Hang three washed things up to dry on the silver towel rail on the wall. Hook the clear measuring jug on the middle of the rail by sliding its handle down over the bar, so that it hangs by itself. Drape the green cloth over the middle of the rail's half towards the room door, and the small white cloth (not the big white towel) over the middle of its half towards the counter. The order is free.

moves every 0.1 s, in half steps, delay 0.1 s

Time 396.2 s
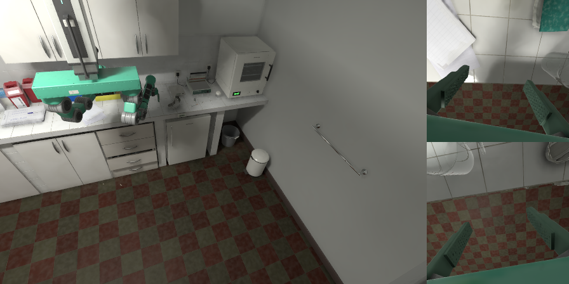C546 R390825682499600501589501545104e382789591 L284816689503600504599497517104e275777595

hold
R500504500 L500504500
R500514500e500514500 L500514500e500514500
R500528500e500530500 L500528500e500530500
R500542500e500540500 L500542500e500540500
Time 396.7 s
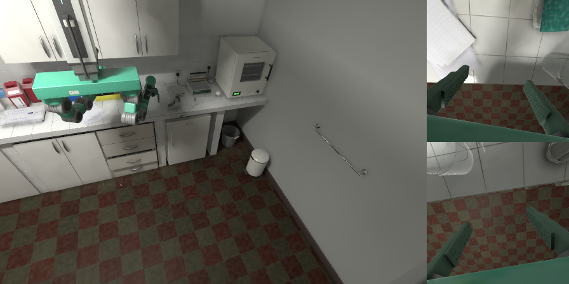C546 R390827682499600501589501545104e382790591 L284819689503600504599497517104e275778595

R500550500e501546498 L500550500e501544498
R500550500e501546498 L500550500e501546498
R500546500e500546500 L500546500e500548500
R500546500e500546500 L500544500e500546500
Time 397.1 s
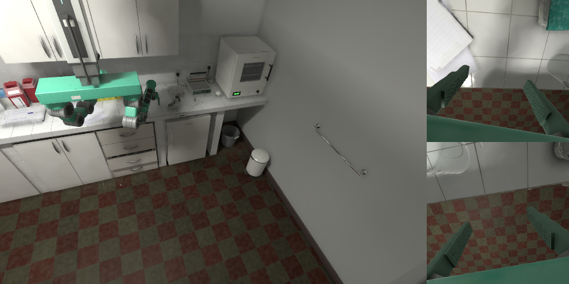C546 R390838682499600501589501545104e382799591 L284829688503600503599497517104e275788595

R500544500e500544500 L500544500e500544500
R500542500e500542500 L500542500e500542500
R500540500e500542500 L500540500e500542500
R500542500e500542500 L500542500e500542500
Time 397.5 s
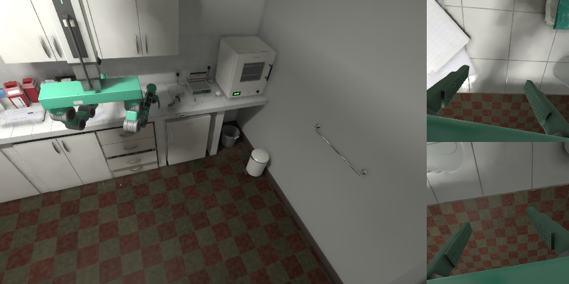C546 R390847682499600501589501545104e382809591 L284838689503600504599497517104e275798595

R500542500e500542500 L500542500e500542500
R500540500e500540500 L500540500e500540500
R500532500e500536500 L500532500e499536502
R500522500e499528502 L500520500e499528502
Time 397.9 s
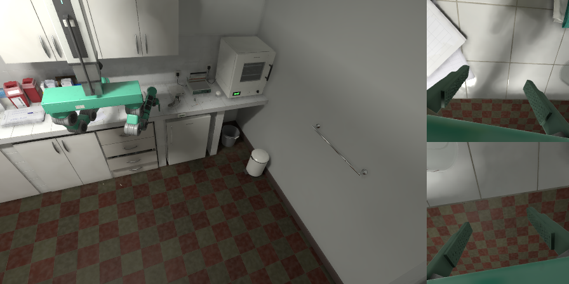C546 R390856682499600501589501545104e382818591 L284847689503600504599497517104e275806595

hold
R500500500
hold
hold
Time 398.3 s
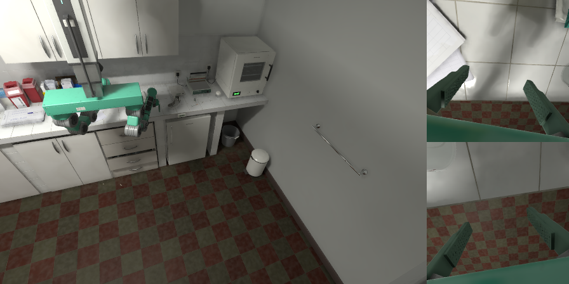C546 R390857682499600501589501545104e382821591 L284848689503600504599497517104e275810595

hold
R514496508502498492460 L500502500
R528492517505494483460e502508509
R541488523506492475460e500512513 Le500504500
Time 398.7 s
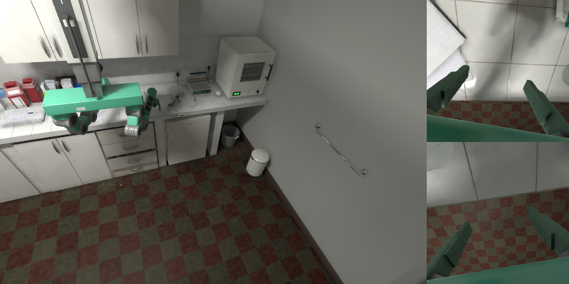C546 R392857683503600502589497546104e382821591 L284849688503600504599497517104e275810595

R551486526507490469500
R557480532508488467500
R557480532508488465460
R557476534509488463460
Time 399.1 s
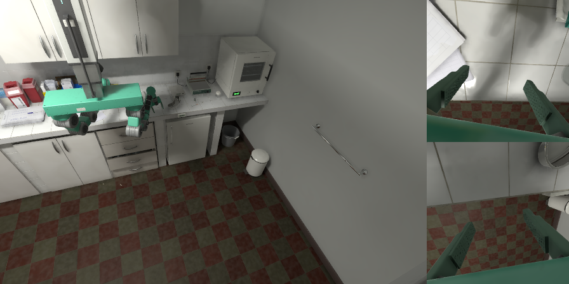C546 R403854689525597508581475552085e382823594 L284849689503600504599497517104e275810595

R555474533508488465463
R550468534510488465500
R546464535508488465500
R542462535508486465500
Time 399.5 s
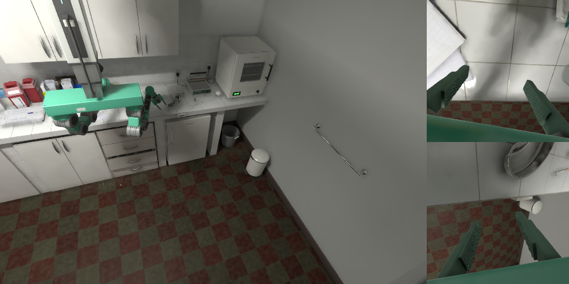C546 R415847696548586518567452557064e382824595 L284849689503600504599497517104e275810595

R540456535508486465500
R538454534509486463500
R531448536508488465500
R527446537506488464500
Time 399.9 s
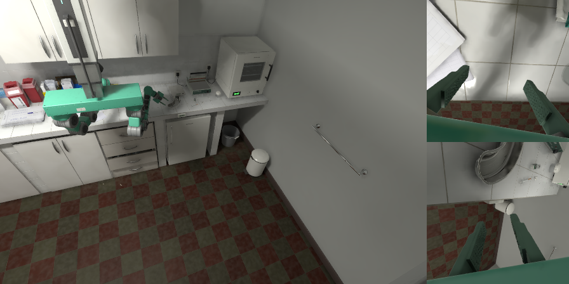C546 R423838704566570528546433559044e381825596 L284849688503600504599497517104e275810595

R525444537506486464500
R520442537506484464500
R514440536506484464500
R506440535504486466500
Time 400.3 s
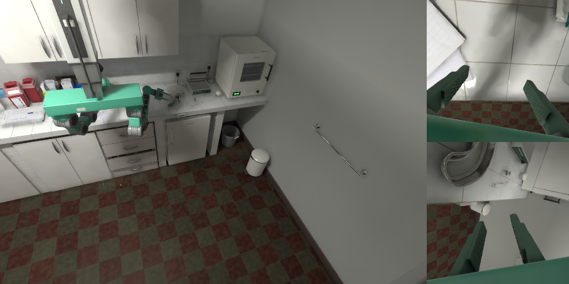C546 R428825712578549539520422559044e381826598 L284849688503600504599497517104e275810595

R502438536504486466500
R497436537505484464500
R494438536505484464500
R488436534504486466500
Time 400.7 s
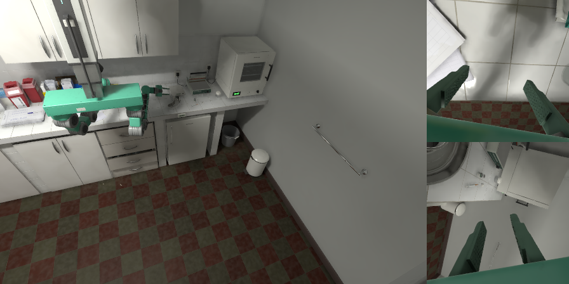C546 R428812720583527549493418557044e380827599 L284849689503600504599497517104e275810595

R483434535504486466500
R477436535504484466500
R471438533502484465500
R467440532502484465500
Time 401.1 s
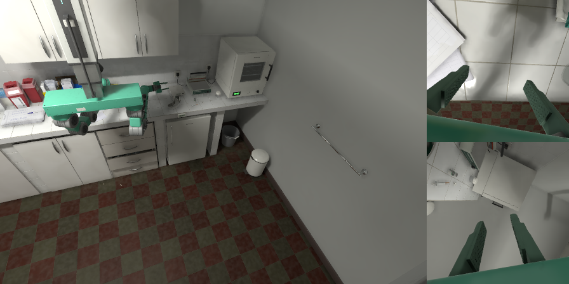C546 R424798727581504558466422553044e379827601 L284849689503600504599497517104e275810595

R464442531502484465500
R460446530502484465500
R454446530500484465500
R447448530500484465500
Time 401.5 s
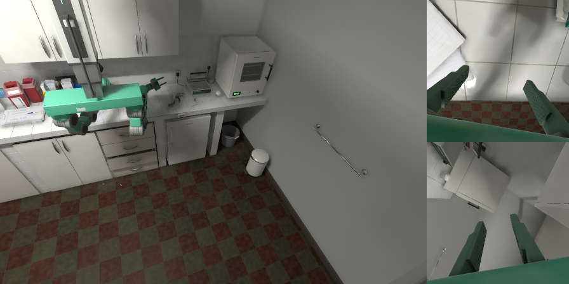C546 R415786734572484567441434547044e379827602 L284849688503600504599497517104e275810595

R445450530500484465500
R441456528498484464500
R440460526498484466500
R436462525498484466500
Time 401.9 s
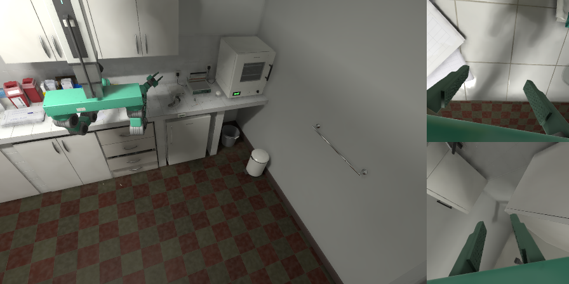C546 R403775740557467575421452539044e378828604 L284849689503600504599497517104e275810595

R435466522498484466500
R431472523498484464500
R429478523496484465500
R427482520496484465500
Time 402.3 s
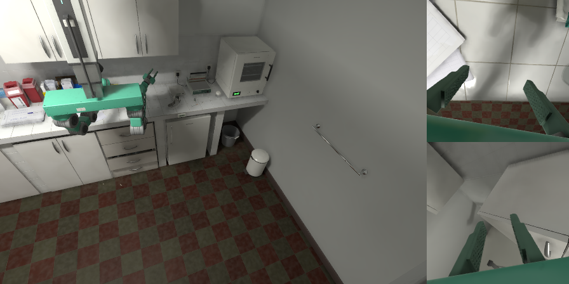C546 R389769745538456581408475530044e377828605 L284849689503600504599497517104e275810595

R426484518496484465500
R424490517494486465500
R424494517494486465500
R426500516494486465500
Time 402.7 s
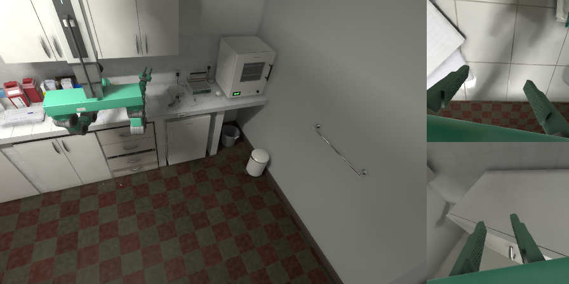C546 R372766749517452586402501520044e377827606 L284849689503600504599497517104e275810595

R431504515495486467500
R456502508497492480500
R485502502498496491500
hold
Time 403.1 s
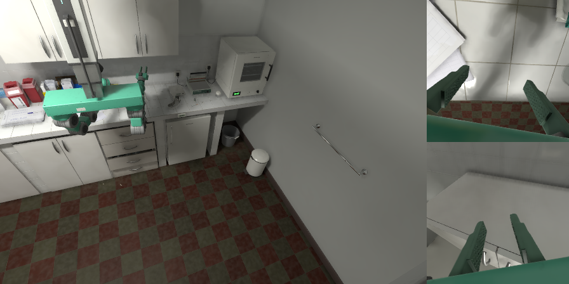C546 R361766751502453588403520513044e376827607 L284849689503600504599497517104e275810595

L500500500
R496500501501500498500
R469504505498496487500
R443512510493490473500
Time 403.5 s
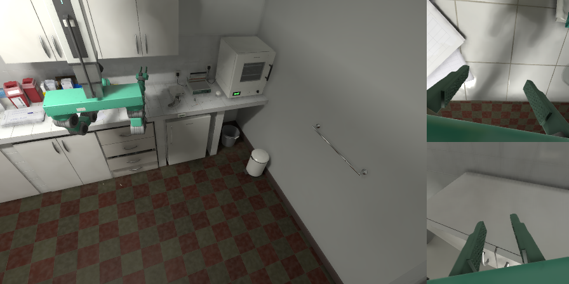C546 R360767751500453588403522512044e376827607 L284849689503600504599497517104e275810595

R432518511491488466500
R430524510490488464500
R431528507490488464500
R436532506491488466500
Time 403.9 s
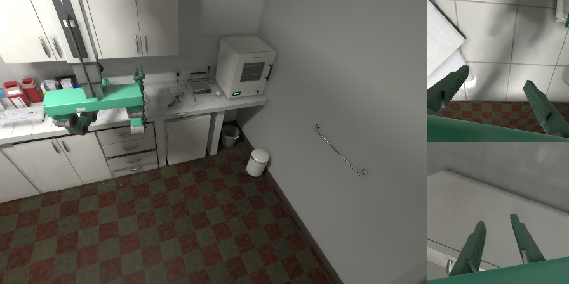C546 R345771753481461590411546502044e375824607 L284849689503600504599497517104e275810595

R439536507491490466500
R442538506490490464500
R447540503488490463500
R451544502487492465500
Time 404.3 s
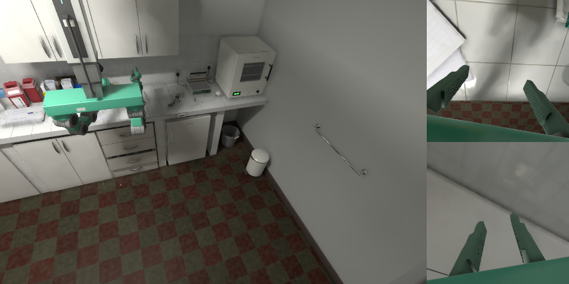C546 R332778754466474590427568492044e374820608 L284849689503600504599497517104e275810595

R456548501489492466500
R458550500487492465500
R465552500487492465500e496490505 Le500498500
R469552499487494465500
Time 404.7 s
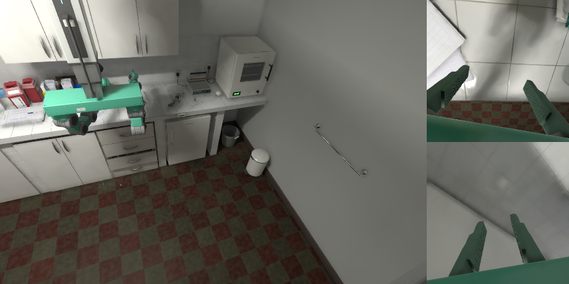C546 R323789754456492590447583482044e374815608 L284849689503600504599497517104e275810595

R473558498486494464500
R478552498487494465500
R484554497487496465500
R487554494487496465500
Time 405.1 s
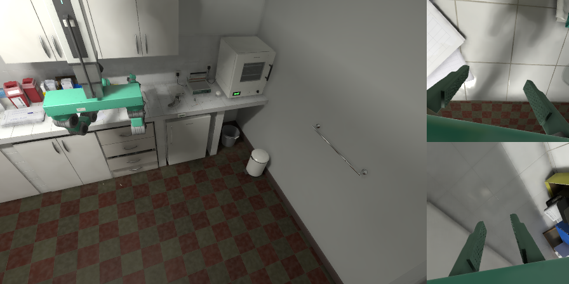C546 R318801754453512587472592472044e373813609 L284849689503600504599497517104e275810595

R494554492486498464500
R500554494486498464500
R504552493486498464500
R507552492486498464500
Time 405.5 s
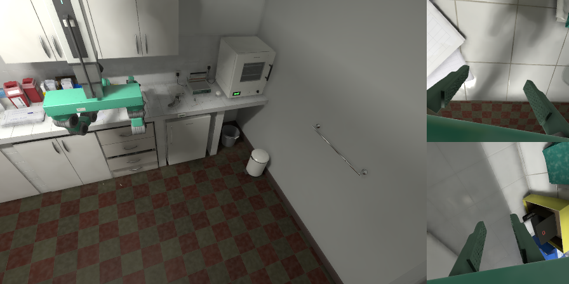C546 R317812753458533584497593463044e371811610 L284849689503600504599497517104e275810595

R512550489486500464500
R518546489486502464500
R522542488486502464500
R525538487486502464500
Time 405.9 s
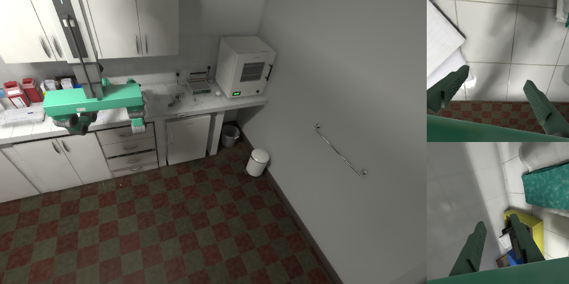C546 R320823750469551580521586453044e370809612 L284849689503600504599497517104e275810595

R529536486487502465500
R533532487487504465500
R536530484486506464500
R539524482486506464500
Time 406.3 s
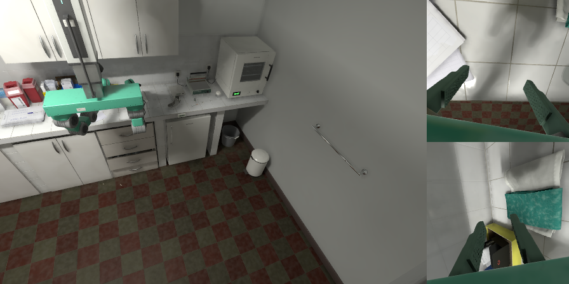C546 R326830747486565575541572445044e368807613 L284849689503600504599497517104e275810595

R541518481486506464500
R544516480486506464500
R544510480487508465500
R546506478487508465500
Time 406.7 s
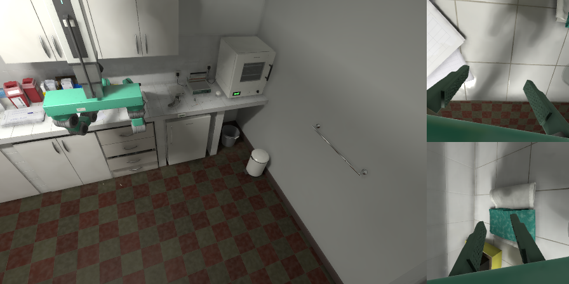C546 R335834743508573568556554436044e367805614 L284849689503600504599497517104e275810595

R547500476487510465500
R549494475487510467500
R550492473486510464500
R550488473487510465500
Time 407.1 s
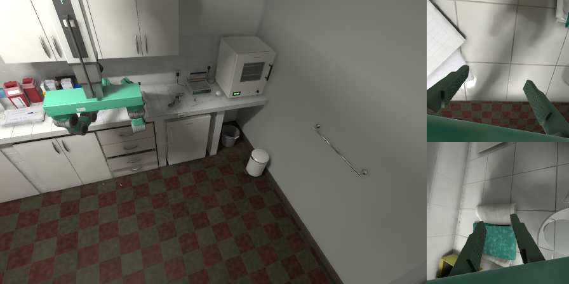C546 R346834738531574560562532428044e365803615 L284849689503600504599497517104e275810595

R545486476489510467500
R540486477490510472500
R532488483492508477500
R523494486494506484500
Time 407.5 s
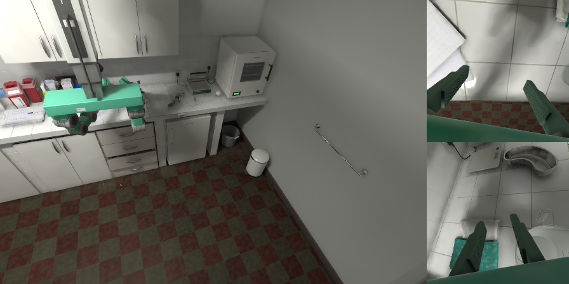C546 R355831733551569551562512422044e363802616 L284849689503600504599497517104e275810595

R511498493497504491500
hold
R500500500
hold
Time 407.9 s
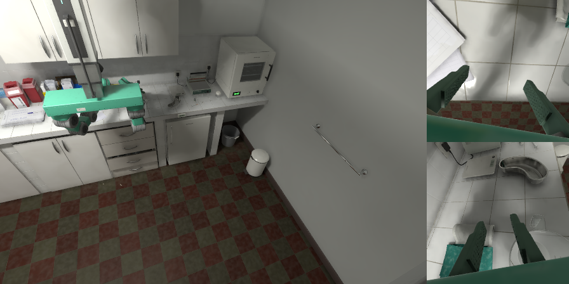C546 R357830732557566549561507421044e363802616 L284849689503600504599497517104e275810595

B500501499
B498508494
B494520485
B490534475
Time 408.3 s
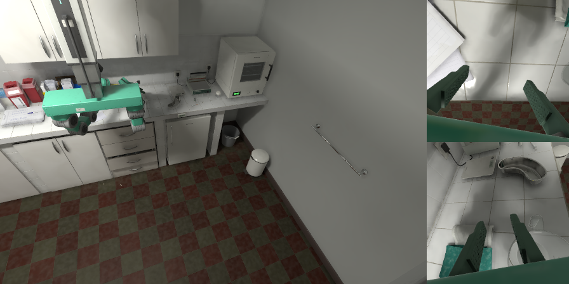C546 R358830730557566548560507420044e362802615 L284849688503600504599497515104e274810595

B488545467
B487553461
B486556459
B486556459
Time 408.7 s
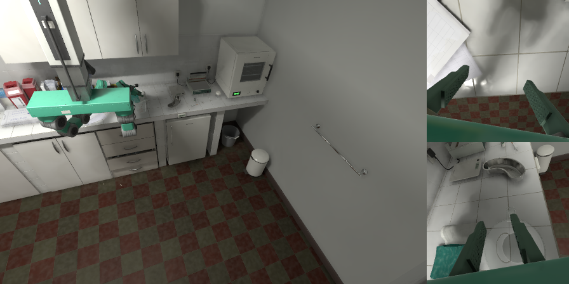C546 R358830714562566542551507414044e352802601 L280849680503600503600497505104e263810589

B487551462
B489542468
B492529477
B496515488
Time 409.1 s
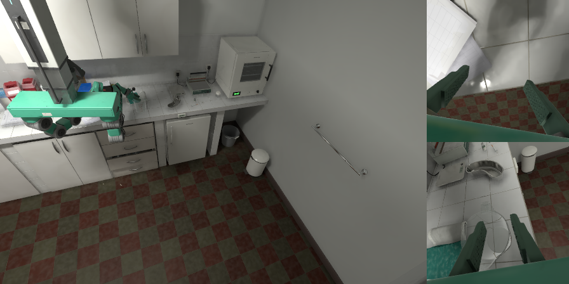C546 R356831697566567535542507409044e337802585 L275849671503600503600497494104e247810583

hold
hold
hold
hold
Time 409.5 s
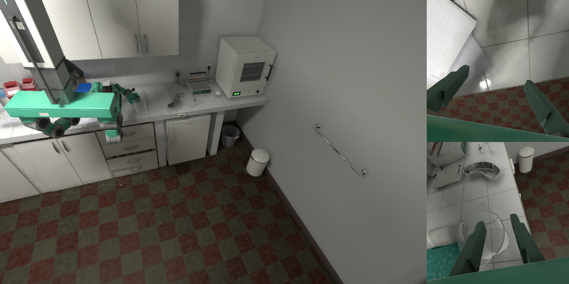C546 R357830695566566534540507409044e335802582 L275849671503600503600497493104e245810582

hold
hold
hold
R505522504500498500500e502516499 Le500498500
R510542507500496500500
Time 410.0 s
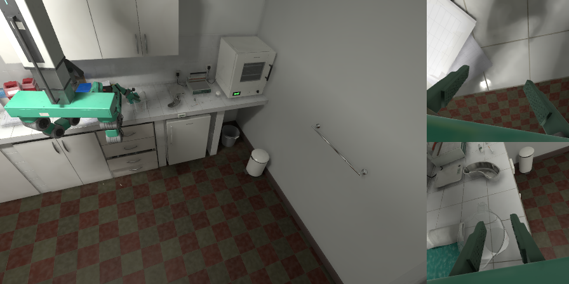C546 R357830695566566534540507409044e335802582 L275849671503600503600497493104e245810582

R515550506500496500500
R515544506500496500500
R513544506
R510540507
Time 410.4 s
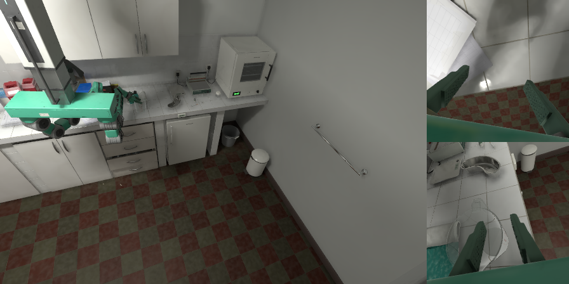C546 R359840697565567536543506410044e336806581 L275849671503600503600497493104e245810582

R510540507e503518503 Le500498500
R509532505
R506520502
hold
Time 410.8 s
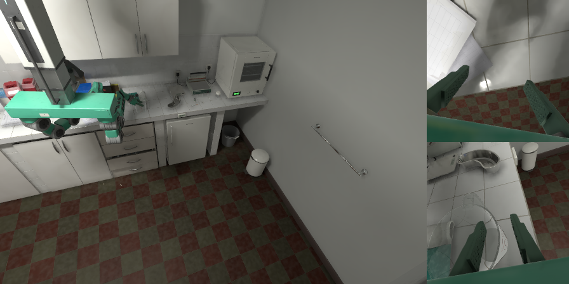C546 R362848698565567536543506410044e337809582 L275849671503600503600497493104e245810582

hold
R500498500499500502460
R500500500499500502460
R500500500500500500460
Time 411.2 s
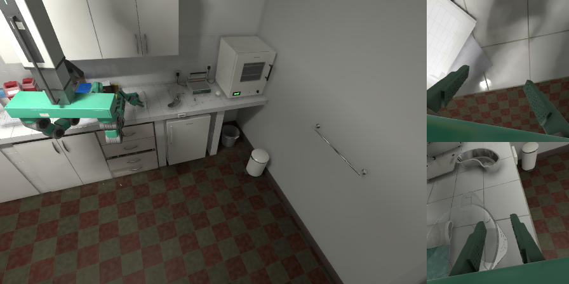C546 R362849698565567536543506410044e337809582 L275849671503600503600497493104e245810582

R500500500
R500500500500500500460
hold
hold
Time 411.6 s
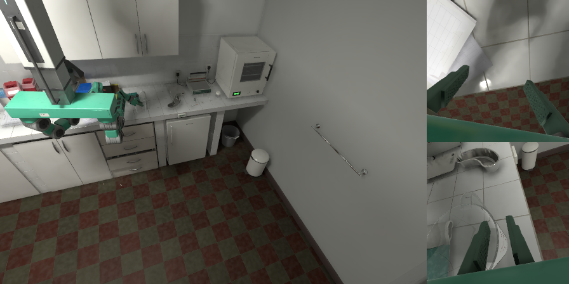C546 R362849698565567536543506410025e337809582 L275849671503600503600497493104e245810582

hold
hold
hold
hold
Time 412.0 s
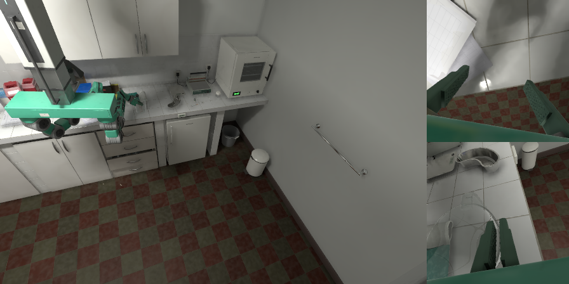C546 R362849698565567536543506410008e337809582 L275849671503600503600497493104e245810582

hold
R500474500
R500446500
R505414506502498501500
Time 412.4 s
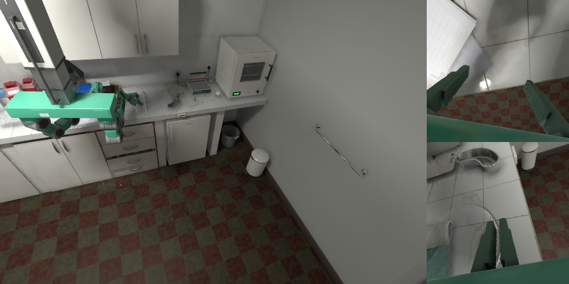C546 R362847698565567536543506410008e337809582 L275849671503600503600497493104e245810582

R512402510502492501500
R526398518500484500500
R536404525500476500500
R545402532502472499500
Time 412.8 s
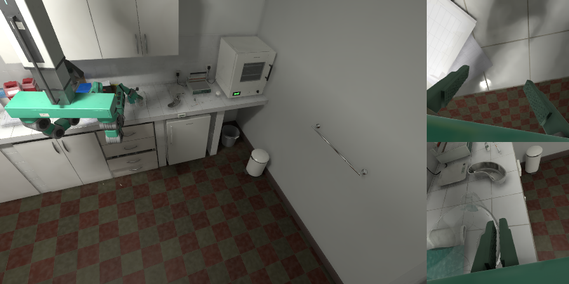C546 R365828700562567540549506413008e338804583 L275849671503600503600497493104e245810582

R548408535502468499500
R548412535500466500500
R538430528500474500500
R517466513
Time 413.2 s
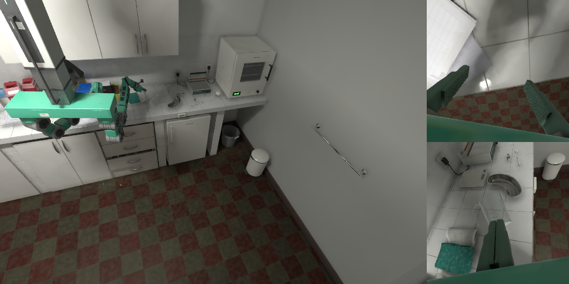C546 R374808707552567553567506426000e343799585 L275849671503600503600497493104e245810582

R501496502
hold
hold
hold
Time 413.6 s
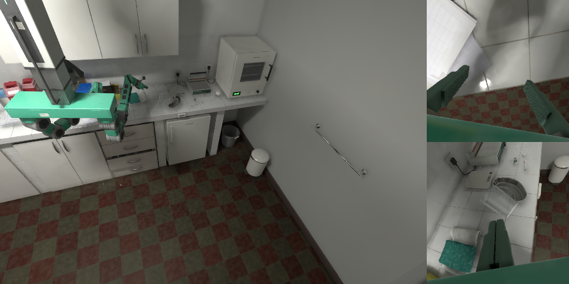C546 R377804709549567556571506430000e344797586 L275849671503600503600497493104e245810582

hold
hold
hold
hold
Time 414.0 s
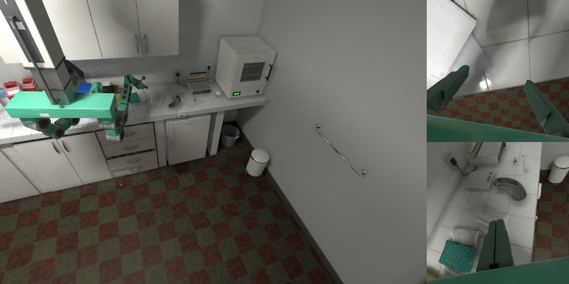C546 R377803709549567556571506430000e344797586 L275849671503600503600497493104e245810582

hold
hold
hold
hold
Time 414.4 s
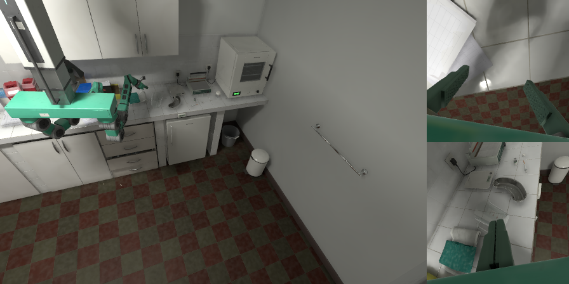C546 R377804709549567556571506430000e344797586 L275849671503600503600497493104e245810582

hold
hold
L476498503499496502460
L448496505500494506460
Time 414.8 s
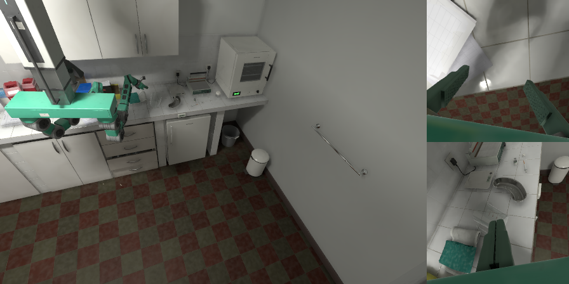C546 R377804709549567556571506430000e344797586 L275849671503600503600497493104e245810582

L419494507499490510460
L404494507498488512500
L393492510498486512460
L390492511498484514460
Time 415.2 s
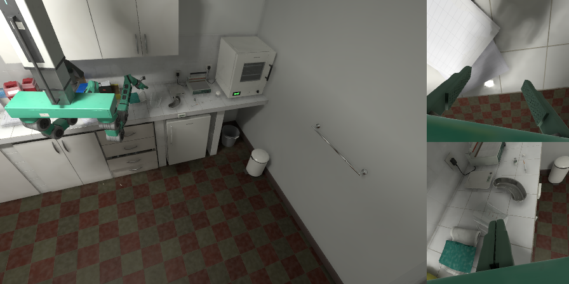C546 R377804709549567556571506430000e344797586 L260848672497600502600503500091e240809582

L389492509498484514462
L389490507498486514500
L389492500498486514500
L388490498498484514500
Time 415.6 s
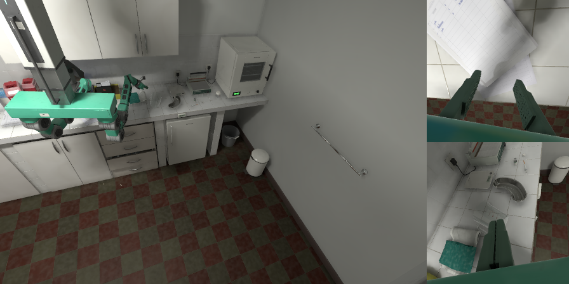C546 R377803709549567556571507430000e344797586 L236846674487599500599513511055e233807583

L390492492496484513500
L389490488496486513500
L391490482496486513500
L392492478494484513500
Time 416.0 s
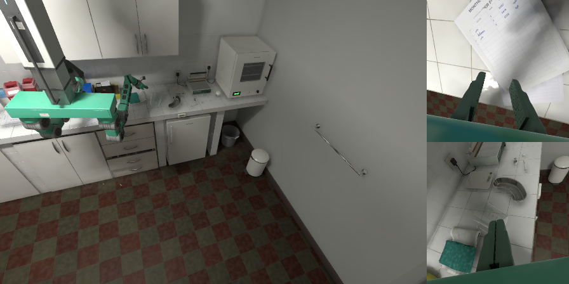C546 R377803709549567556571507430000e344797586 L212844672478597496595522521044e226805583

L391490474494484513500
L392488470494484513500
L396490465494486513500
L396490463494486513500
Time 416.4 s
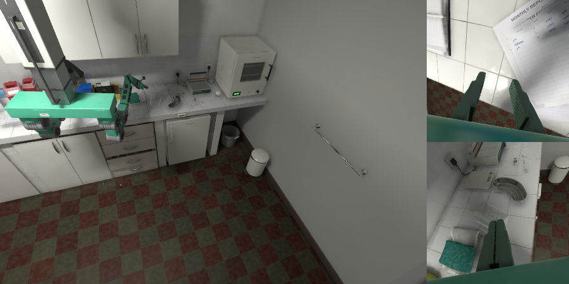C546 R377803709549567556571507430000e344797586 L188842666470595489590532531044e219803582

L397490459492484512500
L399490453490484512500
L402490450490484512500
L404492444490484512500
